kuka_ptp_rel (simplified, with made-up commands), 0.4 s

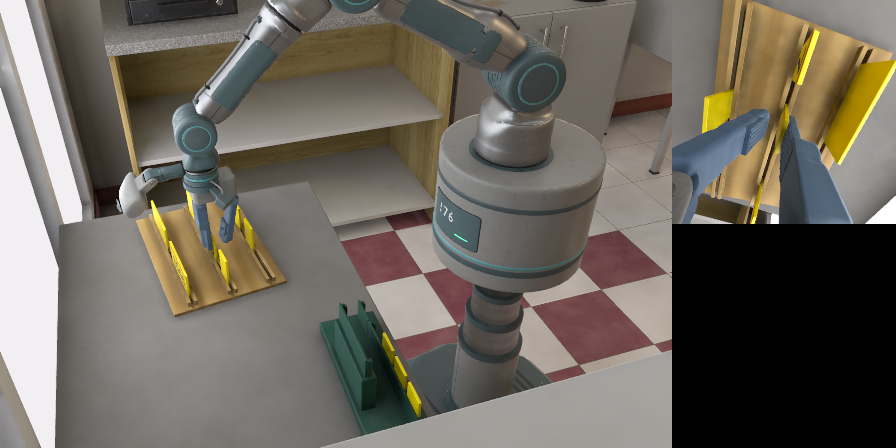R joints 15 53 84 0 43 80, 648 -163 54, 0 0 -100, 100 -7 0, 20. Torso joints 250. Camera 952 897 862, -39 -71 -58, -87 49 -1

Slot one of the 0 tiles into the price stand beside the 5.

PTP_REL {A1 0.01, A2 0.02, A3 0.13, A4 0.04, A5 -0.09, A6 -0.04}
GRIP(0.0)
